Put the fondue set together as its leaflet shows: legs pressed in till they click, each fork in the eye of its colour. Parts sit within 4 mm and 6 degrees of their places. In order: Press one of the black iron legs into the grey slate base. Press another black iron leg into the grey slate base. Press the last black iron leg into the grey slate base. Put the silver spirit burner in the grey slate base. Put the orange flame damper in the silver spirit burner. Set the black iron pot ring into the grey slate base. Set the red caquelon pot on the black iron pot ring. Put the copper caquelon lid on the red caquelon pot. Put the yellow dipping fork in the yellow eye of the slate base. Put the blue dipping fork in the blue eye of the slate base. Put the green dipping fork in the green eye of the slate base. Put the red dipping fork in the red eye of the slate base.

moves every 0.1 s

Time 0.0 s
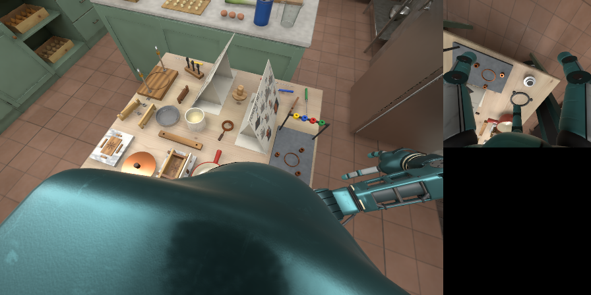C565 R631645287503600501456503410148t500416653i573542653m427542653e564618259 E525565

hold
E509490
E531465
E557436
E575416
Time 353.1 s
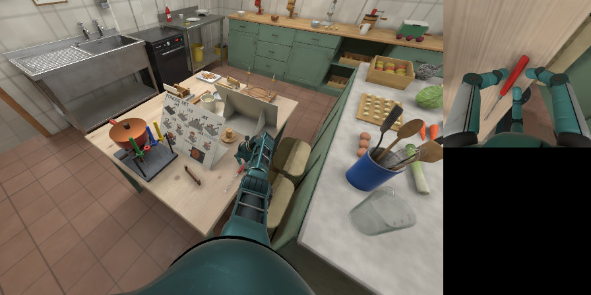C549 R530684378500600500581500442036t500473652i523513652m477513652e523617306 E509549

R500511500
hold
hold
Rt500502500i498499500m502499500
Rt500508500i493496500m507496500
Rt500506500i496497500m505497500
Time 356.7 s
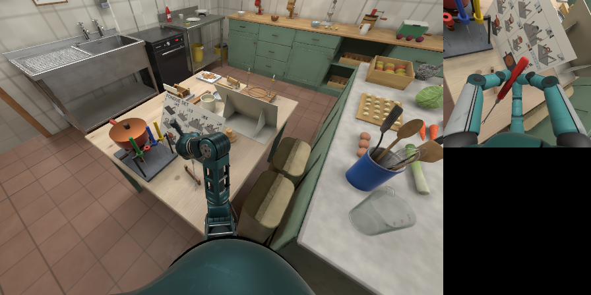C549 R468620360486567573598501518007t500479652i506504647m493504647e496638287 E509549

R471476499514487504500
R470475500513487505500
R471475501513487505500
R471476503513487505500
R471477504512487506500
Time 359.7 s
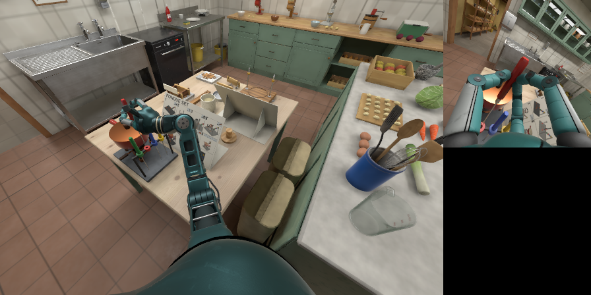C549 R413593379424502565565501576007t500479652i506504647m493504647e483626300 E509549

R500515499
R500511499
R500506500
R500502500
hold
hold
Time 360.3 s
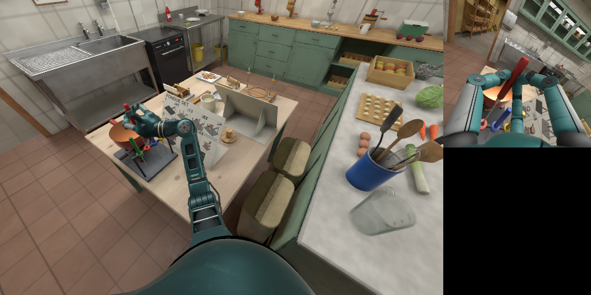C549 R413597378424502565565501576007t500479652i506504647m493504647e484628298 E509549

R500508500
R500519500
R500534499
R500546499
R500552499
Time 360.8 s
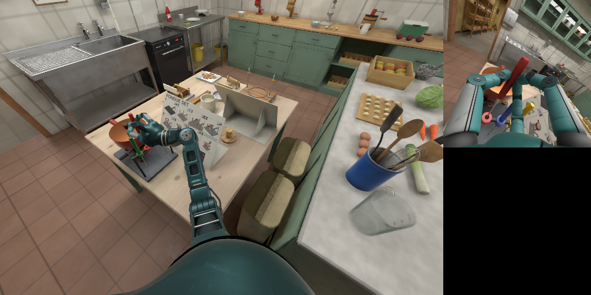C549 R413610378424502565565501576007t500479652i506504647m493504647e485632294 E509549

R500550499
R500537499
R500524499
R500518499
R500517500
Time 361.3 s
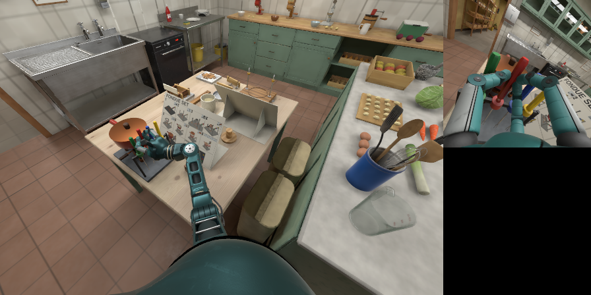C549 R413629378424501565565501576007t500479652i506504647m493504647e486635291 E509549

R500510500
R500503500
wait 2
Rt500523488i486492490m513492490
Rt500512494i497498498m502499498
Rt500500499i511506504m489506504
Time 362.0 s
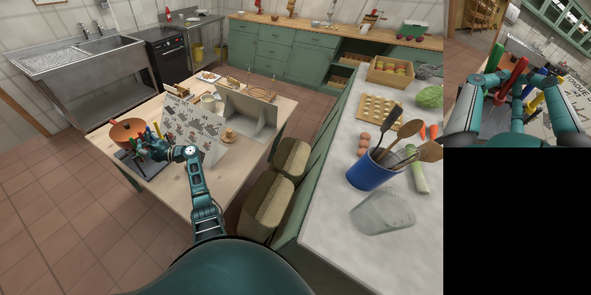C549 R413631378424502565565501576009t500478652i507504647m493504647e486635291 E509549

Rt500495500i516509505m484509505
Rt500495500i517510505m483510505
Ri512507503m489506503
Rt500499500i504502501m497502501
Ri499500500
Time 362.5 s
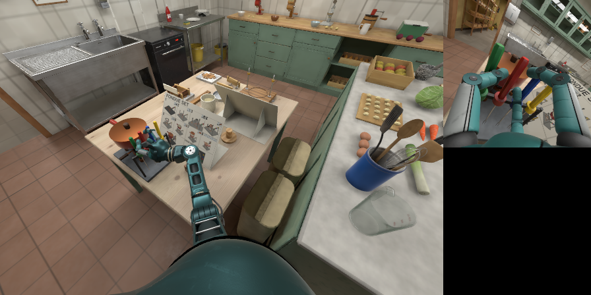C549 R413631378424502565565501576039t500473652i525514653m476514652e486635291 E509549

hold
hold
R508500493
R516500487
R521499482
R523497480
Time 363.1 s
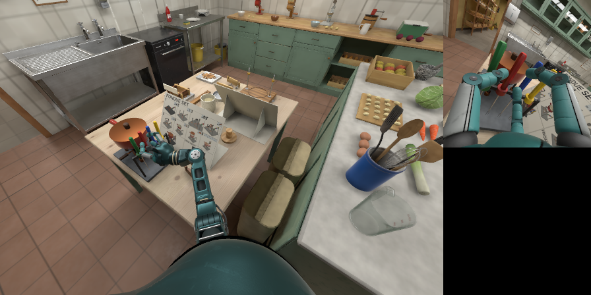C549 R420631372424502565565501576037t500473652i523513652m477514652e489638286 E509549

R525493475
R525487470
R522480467
R518476468
R513478474
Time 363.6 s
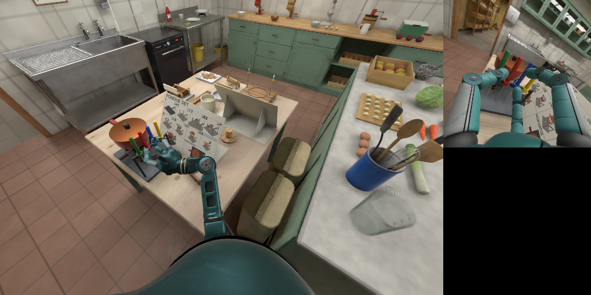C549 R431622357424502565565501576037t500473652i523513652m477514652e495645273 E509549

R509483480
R505491489
hold
hold
hold
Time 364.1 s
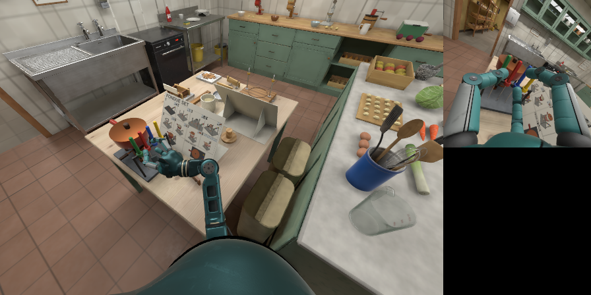C549 R433619352424502565565501576037t500473652i523513652m477514652e496646269 E509549

hold
R500499500
hold
hold
hold
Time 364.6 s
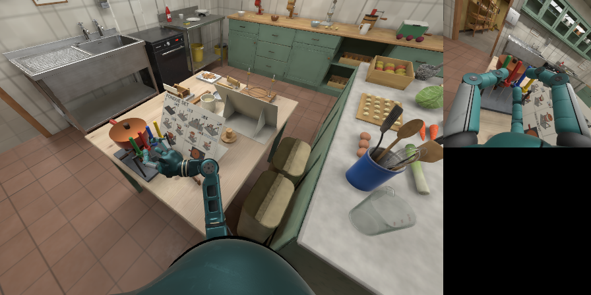C549 R433619352424502565565501576037t500473652i523513652m477514652e496646269 E509549

hold
hold
hold
hold
hold
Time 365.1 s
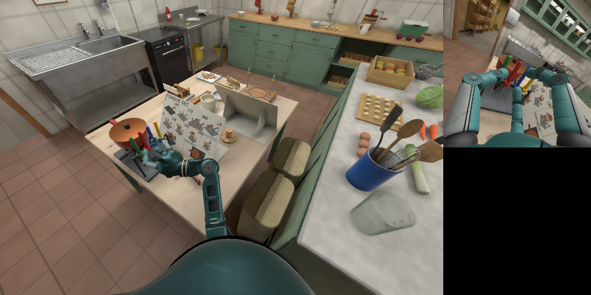C549 R433619352424502565565501576037t500473652i523513652m477514652e496646269 E509549

done
